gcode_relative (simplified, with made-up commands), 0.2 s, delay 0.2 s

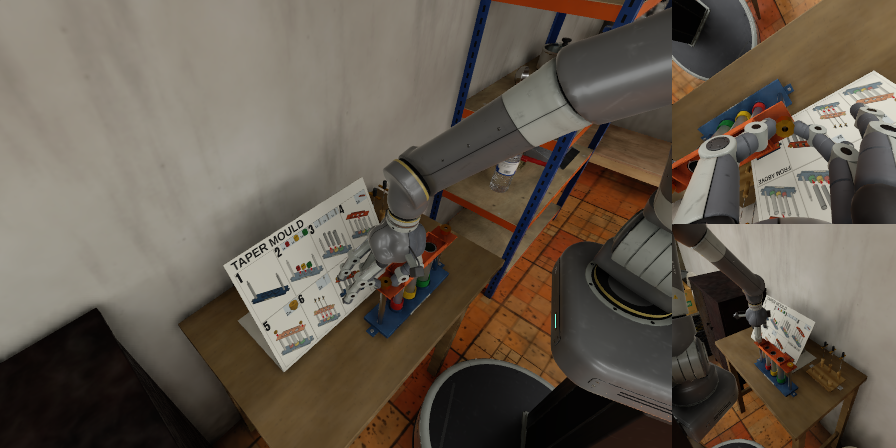R 480 73 188, 6 4 -100, 81 58 7, 19, tips 0 -21 175, 30 95 176, 0 21 177, -30 94 176. Base. Camera 380 552 822, 30 -65 -69, -91 -41 -1

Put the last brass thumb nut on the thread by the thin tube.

G91 G1 X0.7 Y0.5 Z-0.1 A-0.9 B-1.2 C-23.5 S4.2
